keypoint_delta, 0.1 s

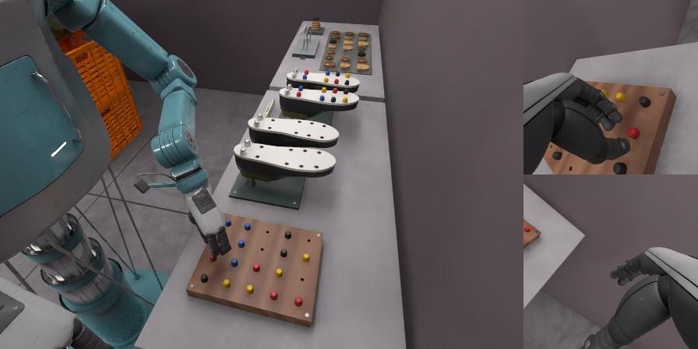R -199 346 96, 0 100 0, 94 0 -34, 96, tips 15 -12 123, 21 106 124, 4 106 125. L -115 541 363, 0 100 0, -65 0 76, 21, tips 15 -29 125, 24 -65 126, 6 -65 125. Base. Camera 586, -1 68 73, 100 1 0

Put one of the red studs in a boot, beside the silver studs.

R500500500 L498521493499500499500500499t500500500i500500500m500500500 B500500500
